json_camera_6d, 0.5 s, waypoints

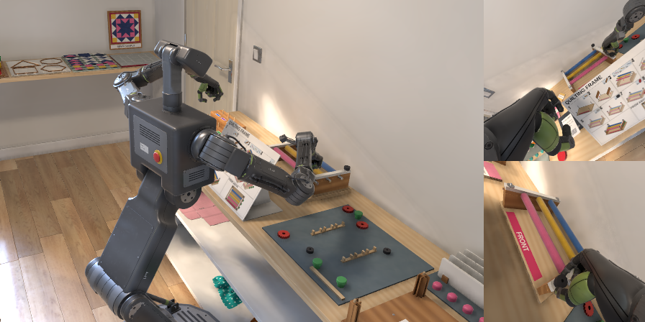R 272 54 2034, -6 90 44, 51 -35 79, 12, tips 15 28 125, 16 65 125, 7 45 70, -10 41 62, -22 41 56. L -136 -248 2054, -5 90 43, -89 15 -42, 16, tips 17 -26 107, 17 -69 108, 6 -44 74, -10 -40 66, -22 -39 60. Base. Camera 1857, 6 -90 -44
{"right": {"position": [0.272, 0.054, 2.034], "rotation": [-0.859, -0.271, 0.435, 0.509, -0.352, 0.785], "gripper": 0.012, "thumb": [0.015, 0.028, 0.125], "index": [0.016, 0.065, 0.125], "middle": [0.007, 0.045, 0.070], "ring": [-0.010, 0.041, 0.062], "little": [-0.022, 0.041, 0.056]}, "left": {"position": [-0.136, -0.248, 2.054], "rotation": [0.446, 0.409, -0.796, -0.893, 0.152, -0.423], "gripper": 0.016, "thumb": [0.017, -0.026, 0.107], "index": [0.017, -0.069, 0.108], "middle": [0.006, -0.044, 0.074], "ring": [-0.010, -0.040, 0.066], "little": [-0.022, -0.039, 0.060]}, "base": [0.000, 0.000, 0.000]}

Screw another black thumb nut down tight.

{"right": {"position": [0.271, 0.054, 2.034], "rotation": [-0.860, -0.264, 0.436, 0.507, -0.357, 0.784], "gripper": 0.017, "thumb": [0.007, 0.025, 0.125], "index": [0.023, 0.068, 0.125], "middle": [0.007, 0.045, 0.071], "ring": [-0.010, 0.041, 0.061], "little": [-0.022, 0.041, 0.056]}, "left": {"position": [-0.136, -0.248, 2.054], "rotation": [0.438, 0.414, -0.798, -0.897, 0.147, -0.416], "gripper": 0.016, "thumb": [0.017, -0.026, 0.107], "index": [0.017, -0.069, 0.108], "middle": [0.006, -0.044, 0.074], "ring": [-0.010, -0.040, 0.066], "little": [-0.021, -0.039, 0.059]}, "base": [0.000, 0.000, 0.000]}
